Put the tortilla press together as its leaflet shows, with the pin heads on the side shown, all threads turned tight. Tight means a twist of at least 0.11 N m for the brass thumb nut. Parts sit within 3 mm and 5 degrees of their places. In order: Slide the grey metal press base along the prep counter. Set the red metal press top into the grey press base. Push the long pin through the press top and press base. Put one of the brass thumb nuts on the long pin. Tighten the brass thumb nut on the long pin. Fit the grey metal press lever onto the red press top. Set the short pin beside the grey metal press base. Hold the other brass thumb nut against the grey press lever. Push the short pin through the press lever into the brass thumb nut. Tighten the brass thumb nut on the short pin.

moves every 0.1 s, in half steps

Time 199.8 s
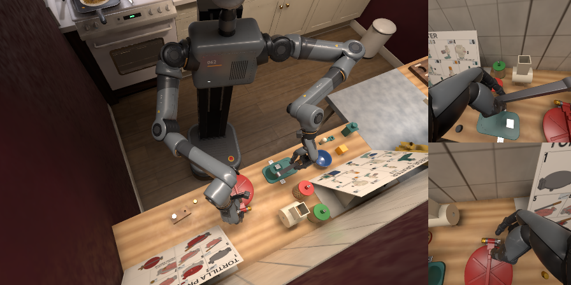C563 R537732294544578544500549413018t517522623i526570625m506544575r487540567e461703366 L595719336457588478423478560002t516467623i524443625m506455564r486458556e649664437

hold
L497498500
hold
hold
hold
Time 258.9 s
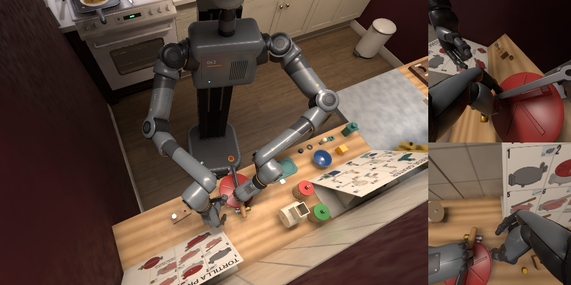C563 R520732291545578544500549413018t517522623i526570625m506544575r487540567e452704368 L541755313494600497584507554000t515460621i524450623m506455564r486458556e622684390

L502492499495494516500
L503496500493494520500
L504498502492494523500
L503498500492492526500
L503500500492492526500
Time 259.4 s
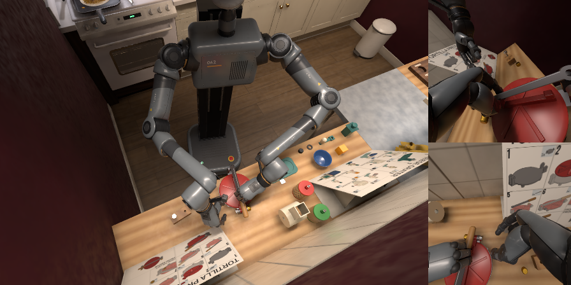C563 R520732291545578544500549413018t517522623i526570625m506544575r487540567e452704368 L540754313476596490577525558000t515460621i524450623m506455564r486458556e626688396

L504500502494492525500
L503500500494494519500
L503500500495494514500
L500498500496496508500
hold
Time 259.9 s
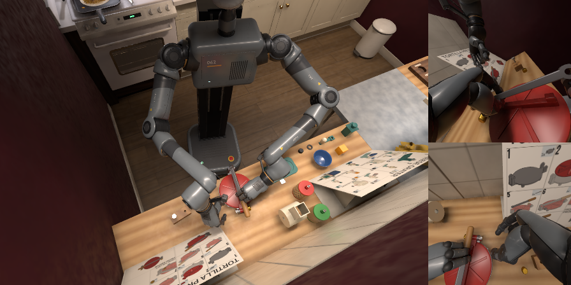C563 R520732291545578544500549413018t517522623i526570625m506544575r487540567e452704368 L541754313461591484568540561000t516460621i524450623m506455564r486458556e628691400

hold
hold
L500502500
L498504501497502500500
L498506501494502499500
L498506501494502499500
